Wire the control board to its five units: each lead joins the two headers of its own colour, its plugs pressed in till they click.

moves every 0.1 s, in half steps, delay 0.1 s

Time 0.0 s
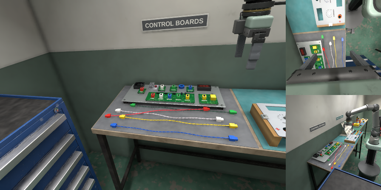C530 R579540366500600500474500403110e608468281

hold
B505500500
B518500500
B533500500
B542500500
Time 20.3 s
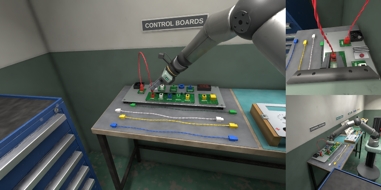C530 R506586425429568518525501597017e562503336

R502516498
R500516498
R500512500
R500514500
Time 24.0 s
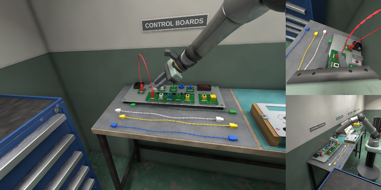C530 R510576412428567519487460591029e567490325

R462492477551450486500
R461496481551450486500
R461500485553448488500
R459500487553448488500
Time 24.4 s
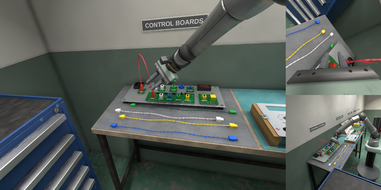C530 R502574408428567518455436562029e566488323

R459504489553450488500
R459506489553452490500
R459508491553452490500
R458510493553450488500
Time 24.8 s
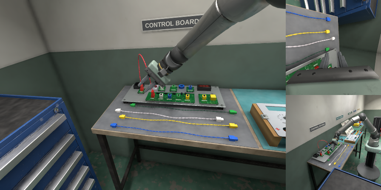C530 R492575405427567517433426503029e564490323

R458512495553450488500
R460516495555452490500e485516507
R462518497555452490500
R460518499555452490500
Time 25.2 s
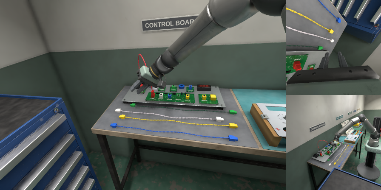C530 R483579404427566517436442449029e561493325

R464522501555452490500
R462526501555452490500
R460530503553452490500
R456544505547460490500
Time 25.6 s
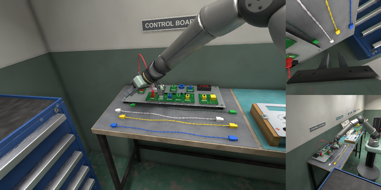C530 R475583404426565517456472415029e559497328

R454554504537470493500
R464552503520482496500
R482542505
R492522501
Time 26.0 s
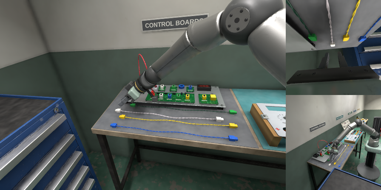C530 R466594405426565517477499403029e555506334

hold
R502500500
hold
R500502500
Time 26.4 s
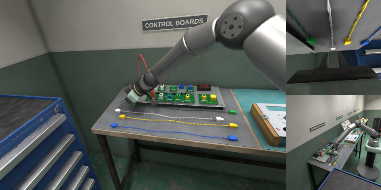C530 R465596405426565517477500403029e554508336

R496508502500500496500
R492518501499502492500
R486526501499502492500
R486526503498500494500
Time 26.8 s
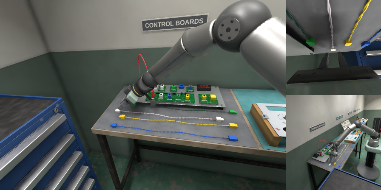C530 R464598405428567517477500403029e552509335

R488524503
R492516503
R496510502
R498504500
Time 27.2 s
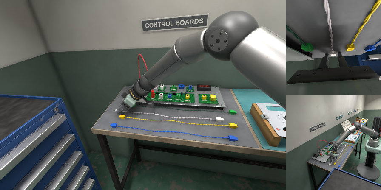C530 R461604406430569516477500403029e548514336

hold
hold
R500500500500500498471
hold
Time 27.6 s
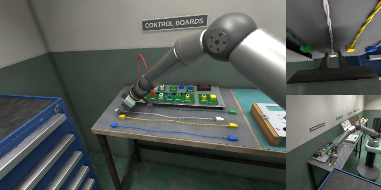C530 R461604406430569516477500403029e548514336

hold
hold
R500498500
R502486500
R504472500
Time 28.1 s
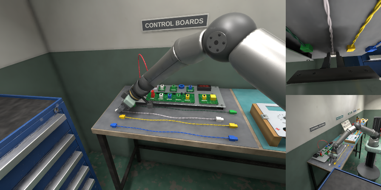C530 R461604406430570517477500403017e548513335

R506460498
R504458498
R504472498
R502492500
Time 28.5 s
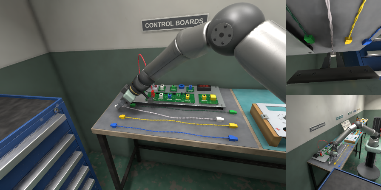C530 R462595406430570517477500403017e549509332

hold
hold
R504482498
R514462499498504502500
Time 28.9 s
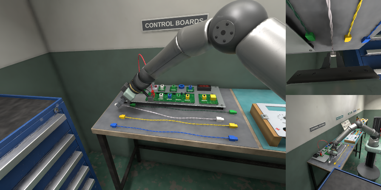C530 R462595406430570516477500403017e549508332

R534448499490512503500
R552448498480520504500
R560452499469530506500
R556462500461536507500
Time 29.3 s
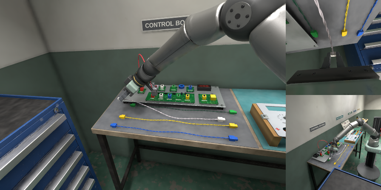C530 R469585405430569517468492405017e554501329

R548470500459538509500
R546476500459540509500
R546480500459542509500
R546482502457542509500
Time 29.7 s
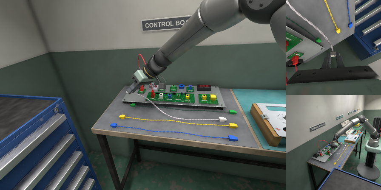C530 R482577405430570517442459430017e560493324

R546484504457540509500e507484487
R546486504459540509500
R546488504459540509500
R548488508459542507500
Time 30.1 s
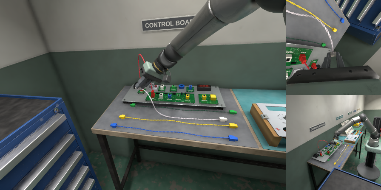C530 R491574405431570517430439463017e561490321

R547490510459542507500
R545494510459540509500
R547494516459540509500
R545496520459542509500
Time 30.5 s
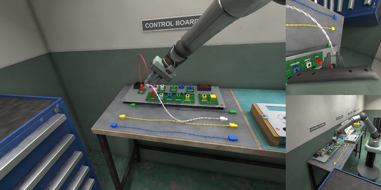C530 R502572407431571516429430507017e564488321

R542498523459542509500
R540500527461542509500
R536502533461542509500
R529504538461542509500
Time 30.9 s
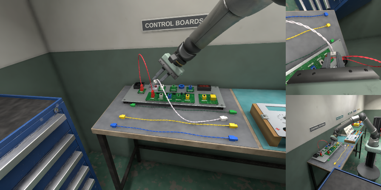C530 R513571413432571517447436555017e566490324

R525506542459542509500
R521508544459542511500
R519510546461544511500
R515510545461544509500
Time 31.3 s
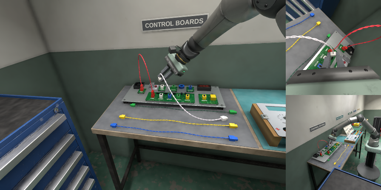C530 R518573423432571517474455586017e566496331

R512510547461542509500
R512514553461542509500
R509518561463540509500
R507522569465538509500
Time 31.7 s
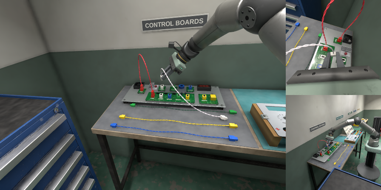C530 R521575432432571517503479598017e565502337

R507532567475528508500
R504540556486516505500
R501542534494508502500
R501536512
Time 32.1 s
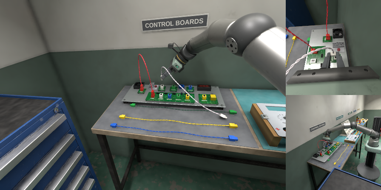C530 R523583447432572517525500597017e567520350

R500518500
hold
hold
R498500500
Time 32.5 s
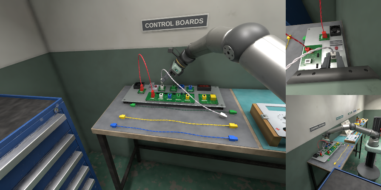C530 R523587448432571518526500597017e567521350

hold
hold
hold
R500502500
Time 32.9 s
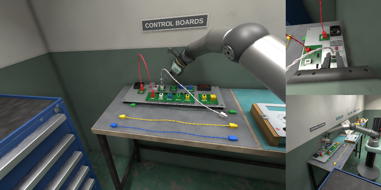C530 R522587448432571518525500597017e567521350

R502508498
R502516498500500498500
R500514500
R498512500500500498500
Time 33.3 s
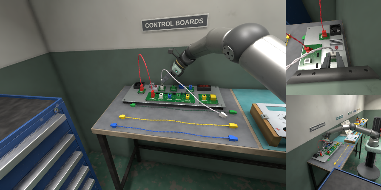C530 R523589448433572518525500597017e567522350

R500512500
R500514500
R500518500
R498524500
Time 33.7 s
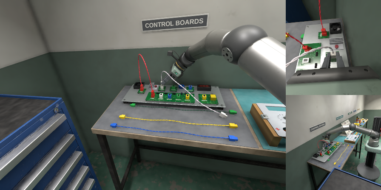C530 R522591448433572518525499597017e566523351

R496530502
R494534502
R494530502
hold
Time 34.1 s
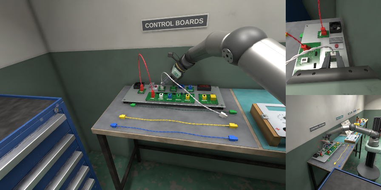C530 R522593448432571518525499597017e567524351

hold
R498516500
R500508500
R500502500e490504497
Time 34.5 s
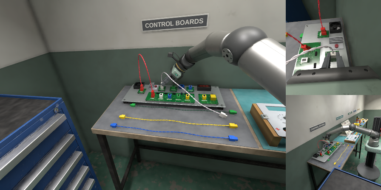C530 R522593448432571518525499597017e567523351

R500500500498500498512
hold
hold
hold
R502496498
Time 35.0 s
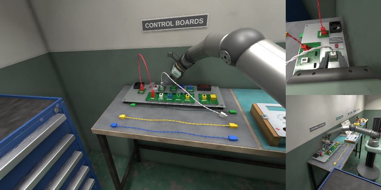C530 R522593448433572518525500597029e566524351

R512484495
R527470490
R548462472498502496500
R564464453495502490500
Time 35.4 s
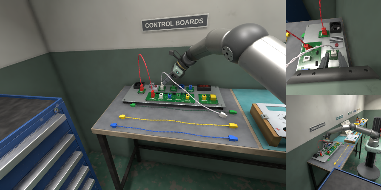C530 R527588446434573518526500597029e567517348

R571474437488502477500
R574488431481504464493
R568494427477506456500
R568498427476508452500
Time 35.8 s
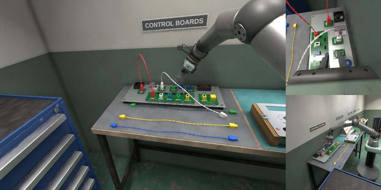C530 R542583432450586511529505596022e564504338

R568500427476510450500
R568498429476510450500
R566498427478510450500e451496464
R564498425480510448500
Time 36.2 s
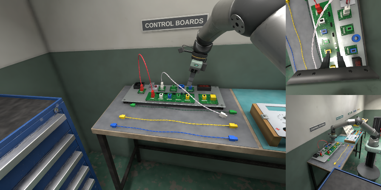C530 R555583417480598499537509592022e558501332

R558496420482510448500
R555498418484510449500
R549508412484510453500
R543522411487508457500
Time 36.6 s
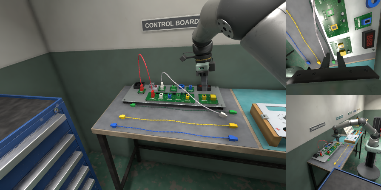C530 R570582397520597484549504587022e544501320

R536534423490506469500
R527542440495502482500
R519544467
R509538487498500498500
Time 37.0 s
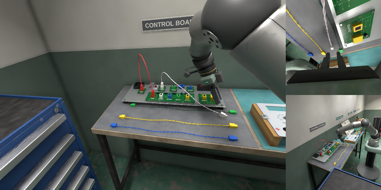C530 R577589383537590477552500585022e538502314

R504522498
hold
hold
hold
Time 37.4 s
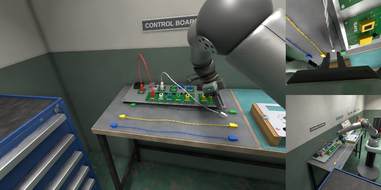C530 R578594381538590477552500585022e536504315

R502510498500500498500
R504522496498500496500
R506530496
R506530496498500498500
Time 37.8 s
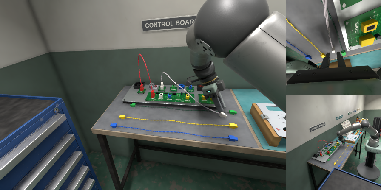C530 R578598381540589476552500585022e535506316

R506526496
R504522498
R504512498
R502506498
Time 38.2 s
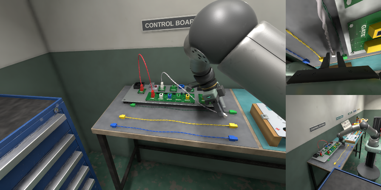C530 R580603380540588475552500585022e534508318

hold
hold
R500500500500500500478
hold
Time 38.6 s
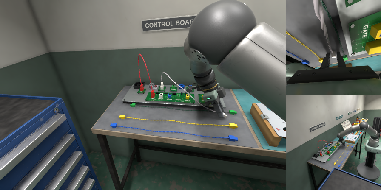C530 R580603380540588475552500585022e534508318

hold
hold
R500498500
R498486502
R496472502
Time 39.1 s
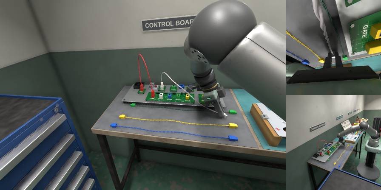C530 R580602380540588475552500585011e535508318

R496460504
R496458504
R498474502
hold
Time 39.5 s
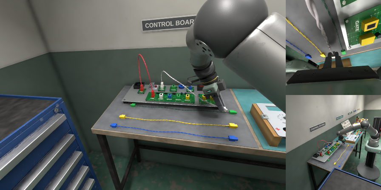C530 R579595381540588476552500585011e536505316

R500498500
hold
hold
Re514486503
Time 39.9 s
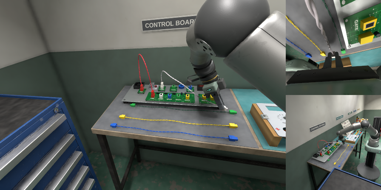C530 R579594381540588475552500585011e536504315

Re532472506
Re539470509
Re539472509
R498490502e532474502
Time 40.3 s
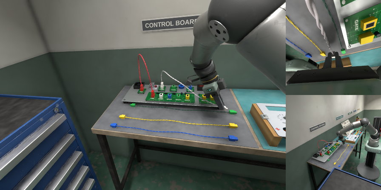C530 R579594380540588475552500585011e541500316

R494470504e521478494
R479456512508504503500e509480483
R460448527519510508500
R450454530531516516500
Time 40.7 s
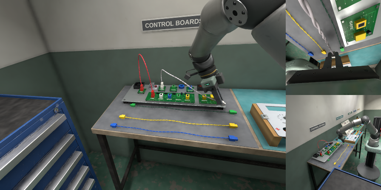C530 R574585384537591481555495583011e547493314

R454468528538520527500
R462478525541520537500
R468484522541520543500
R473486518539518545500
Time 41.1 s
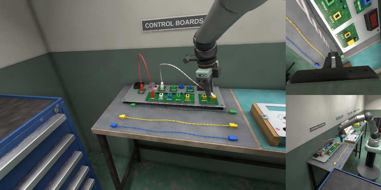C530 R565580390511599506570488571011e555483304

R473490518536516547500
R473490518534514551500
R473490518532514551500
R473490518528514548500
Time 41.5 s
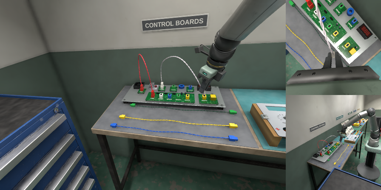C530 R560578393480593530579497561011e567476299

R475490516525512544500
R477490516523512542500e554492508
R470490520521516540500e541498513
R464488525519518540500
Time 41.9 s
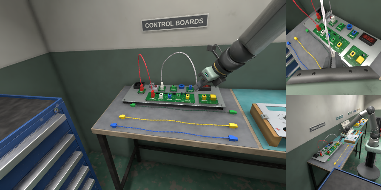C530 R554576397457575550584514553011e581472299

R455488531514524531500
R447486540505536514500
R441488540496542498500
R450494530489536485500
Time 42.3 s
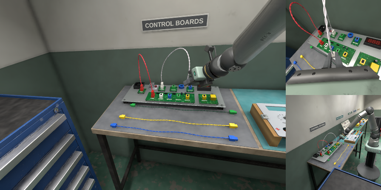C530 R543573404458564565591525534011e580473302

R462496525488532479500
R470494528490534475500e500514532
R464498529490538469500e463526539
R448506530492542469500e430542545
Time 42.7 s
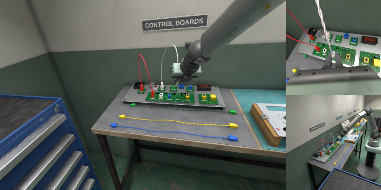C530 R534572411493575566600507503011e575477308

R439514539502544478500e408556547
R439526541511538489500e406564543
R445540538512524497500
R460548529510512503500
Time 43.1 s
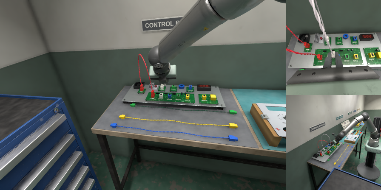C530 R522577419517573566597497477011e560487316

R481546517
R494534504
R500516500
hold
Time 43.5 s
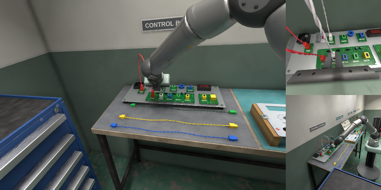C530 R518585422519571568597499474011e552495320

hold
hold
R502512500
R502524500
R502522500
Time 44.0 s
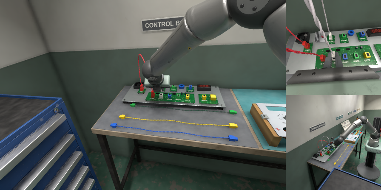C530 R518588422519571568597499474011e551496321

R500514500
R500512500
R500514500
R502516500
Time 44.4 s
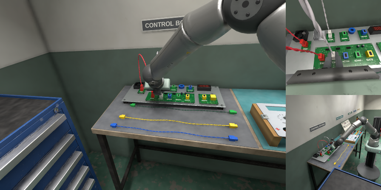C530 R518591422519571568597500474011e549497322

R502522502500500500500
R502528504
R502530506
R504526506
